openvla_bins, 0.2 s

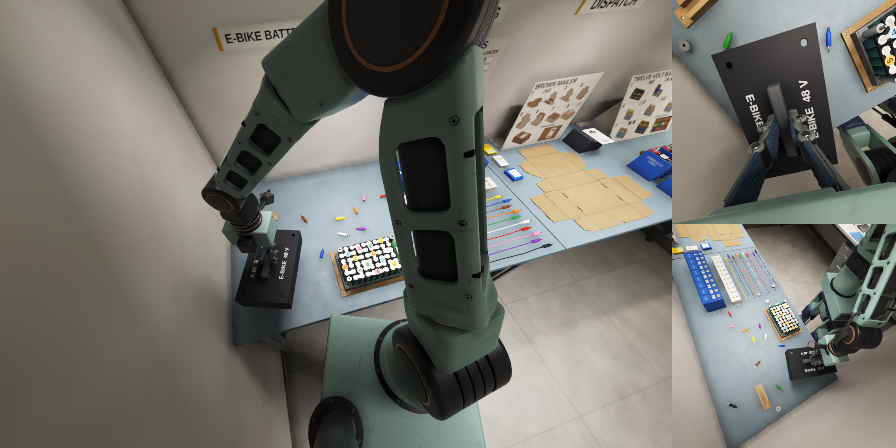R -189 94 631, -1 56 83, 100 5 -3, 17. Base. Camera 752, 0 -56 -83

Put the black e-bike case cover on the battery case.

154 117 120 128 138 144 15 128 128 128
